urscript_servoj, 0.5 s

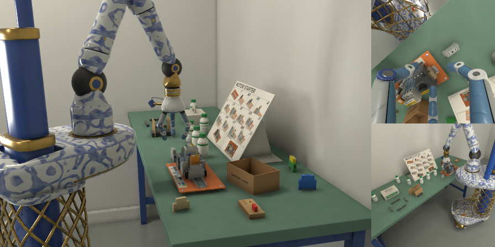R joints 9 18 -9 138 5 24 -11, 348 -93 124, -1 -1 -100, 98 -19 -1, 62, tips 0 -40 147, 33 19 146, -33 19 146. Torso joints 548. Base. Camera -656 -1120 516, 70 67 -24, 69 -72 -2
servoj([0.1485, 0.3228, -0.1649, 2.4062, 0.0907, 0.4269, -0.1980])
rq_move(144)
set_thumb([0.000, -0.040, 0.147])
set_index([0.033, 0.019, 0.146])
set_middle([-0.033, 0.019, 0.146])
set_torso([0.548])
set_base([0.000, 0.000, 0.0000])

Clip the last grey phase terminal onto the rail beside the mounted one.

servoj([-0.0403, 0.4762, -0.1723, 2.3747, 0.2527, 0.3113, 0.1767])
set_index([0.034, 0.020, 0.146])
set_base([0.000, 0.000, 0.0001])
